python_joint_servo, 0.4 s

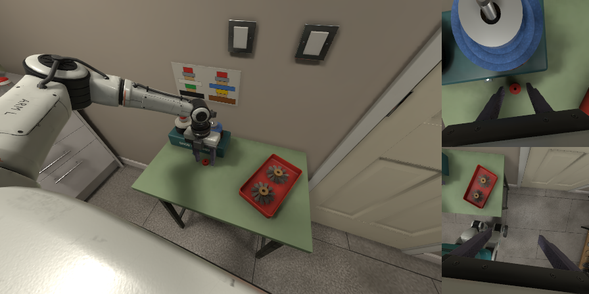R joints 142 67 -104 115 -56 112 -128, 320 -312 373, 0 0 -100, 0 -100 0, 128. L joints 95 41 -120 92 94 -63 52, 486 245 20, 0 0 -100, 7 -100 0, 61. Torso joints 338. Base. Head 22 48. Camera 143 30 546, 62 25 -74, 38 -93 0
right.servo_j([2.481, 1.169, -1.813, 2.008, -0.980, 1.955, -2.229])
right.gripper.move(0.128)
left.servo_j([1.661, 0.719, -2.102, 1.598, 1.637, -1.098, 0.910])
left.gripper.move(0.061)
torso.move(0.338)
base.move(0.000, 0.000, 0.000)
head.move(0.387, 0.831)

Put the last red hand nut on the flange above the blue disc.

left.servo_j([1.648, 0.716, -2.104, 1.591, 1.629, -1.086, 0.911])
